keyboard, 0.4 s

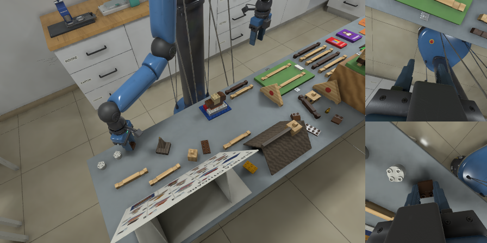R -308 722 429, 0 100 0, 19 0 98, 30. L 316 599 936, 0 100 0, -79 0 -61, 50. Base. Camera 750, -9 80 59, 99 11 0

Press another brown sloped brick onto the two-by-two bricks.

R> d23 r69 s2 q4 x30
